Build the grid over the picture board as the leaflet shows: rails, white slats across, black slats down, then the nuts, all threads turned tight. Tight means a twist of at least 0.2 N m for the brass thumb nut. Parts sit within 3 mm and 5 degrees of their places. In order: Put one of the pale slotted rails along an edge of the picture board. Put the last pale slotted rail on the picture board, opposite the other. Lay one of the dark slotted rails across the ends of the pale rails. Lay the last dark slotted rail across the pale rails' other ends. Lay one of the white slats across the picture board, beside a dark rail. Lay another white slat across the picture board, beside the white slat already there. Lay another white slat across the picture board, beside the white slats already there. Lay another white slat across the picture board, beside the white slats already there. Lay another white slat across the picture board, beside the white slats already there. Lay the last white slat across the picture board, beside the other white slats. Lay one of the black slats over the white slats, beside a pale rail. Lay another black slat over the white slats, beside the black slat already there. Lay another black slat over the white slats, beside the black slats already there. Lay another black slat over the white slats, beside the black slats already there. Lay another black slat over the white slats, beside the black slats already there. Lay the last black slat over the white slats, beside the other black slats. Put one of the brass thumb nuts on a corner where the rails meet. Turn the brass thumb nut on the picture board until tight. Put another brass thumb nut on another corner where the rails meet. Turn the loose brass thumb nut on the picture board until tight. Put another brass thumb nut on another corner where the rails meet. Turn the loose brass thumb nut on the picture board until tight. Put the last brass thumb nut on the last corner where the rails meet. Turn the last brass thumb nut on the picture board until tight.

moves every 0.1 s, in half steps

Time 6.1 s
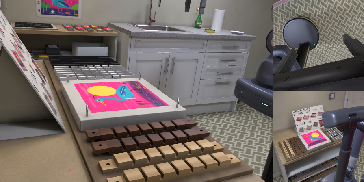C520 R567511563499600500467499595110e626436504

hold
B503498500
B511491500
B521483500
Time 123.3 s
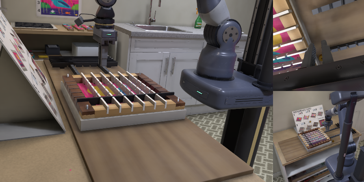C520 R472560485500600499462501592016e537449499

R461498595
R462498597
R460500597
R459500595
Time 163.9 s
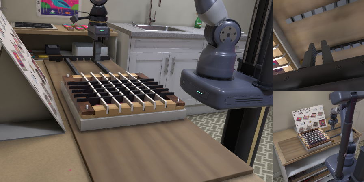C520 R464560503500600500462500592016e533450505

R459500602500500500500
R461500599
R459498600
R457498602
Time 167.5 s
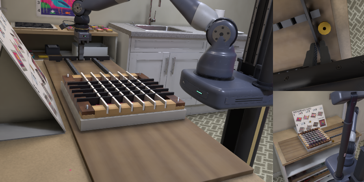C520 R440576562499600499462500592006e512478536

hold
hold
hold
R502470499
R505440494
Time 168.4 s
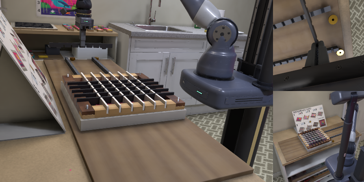C520 R444558552498600500462500592004e520465529

R544488402
R545496399499500498500
R544498402
R544498402
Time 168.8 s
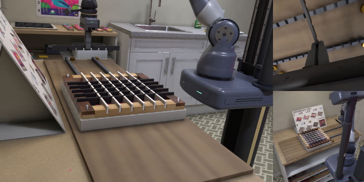C520 R453557530499600500462500592004e527456518

R543498400500500500500
R544498402
R544498403
R544498402
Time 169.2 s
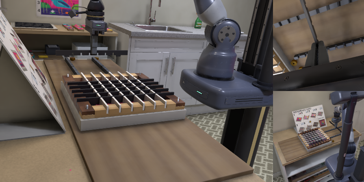C520 R462557507499600500462499592004e534450508

R542500402499500498500
R542500402
R542498402
R544498403
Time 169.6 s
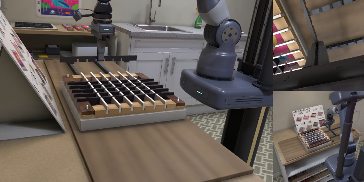C520 R471557485500600500462499593004e539447499

R542500404
R538502410
R535506421
R528510440
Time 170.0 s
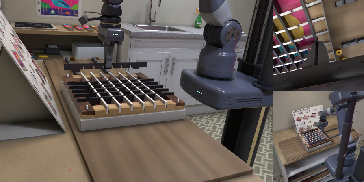C520 R480558465500600500462500593004e542447491

R518514461
R510514478
R505510490500500500500
hold
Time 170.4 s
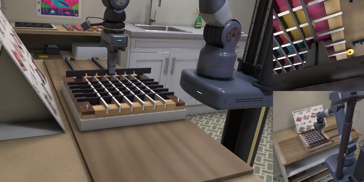C520 R483561458500600500462500593004e542448487

hold
hold
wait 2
R499498504
hold
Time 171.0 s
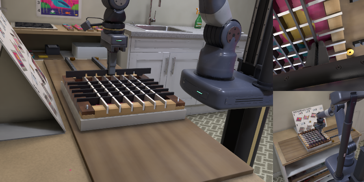C520 R482561459500600500462500592004e542448487

hold
hold
R501502502
R501506502498500501500
R501514502
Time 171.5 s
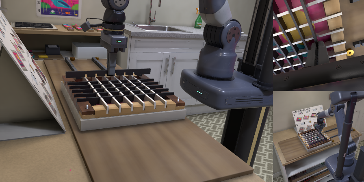C520 R482561459500600500462500592004e541448487

R501522502
R500526500
R502524501
R502514501
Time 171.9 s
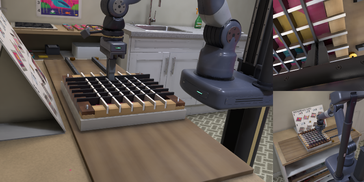C520 R482567459500600500462500592004e539450486

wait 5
R502500501
hold
hold
R502500501500500500512
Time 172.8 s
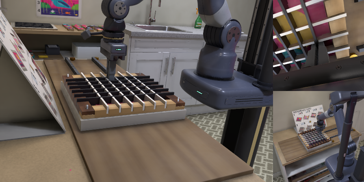C520 R482567459499600499462500592004e539450486

hold
hold
hold
R501488504
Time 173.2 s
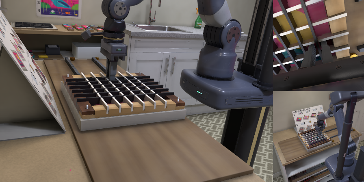C520 R482567459499600499462500592016e539450486

R503466510
R508458521500482500519
R517472535499452498500
R519488544501432498500
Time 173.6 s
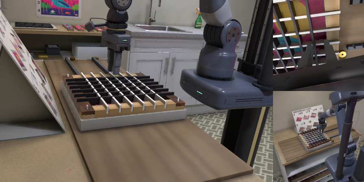C520 R485561464500600499441501581031e543447490

R520494546502424499500
R522498546500424500500
R522498548500424500500
R521500548500426500500
